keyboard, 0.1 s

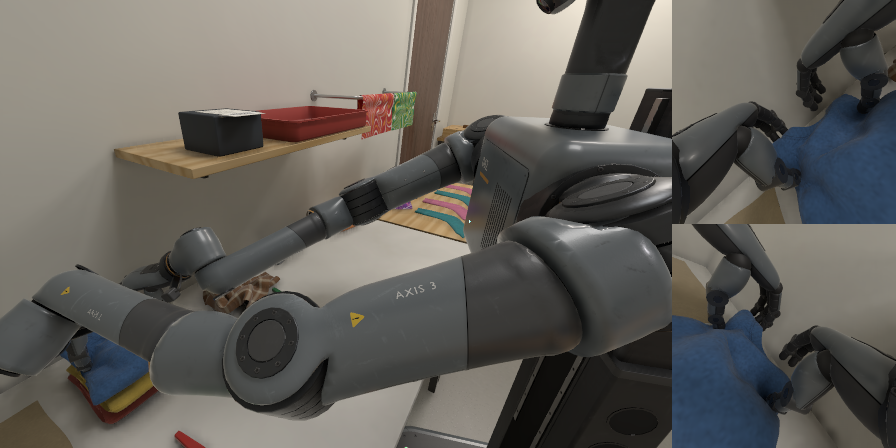R -402 455 490, -25 97 4, -96 -26 8, 55, tips 17 11 124, 27 83 124, 6 83 125, -16 83 121. L -459 455 393, -14 97 21, 69 25 -68, 55, tips 17 -12 123, 27 -83 124, 6 -83 124, -16 -83 121. Base. Camera 1317, 1 43 90, 100 -2 0

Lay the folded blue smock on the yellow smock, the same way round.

R> x1 L> thumb 0 1 1
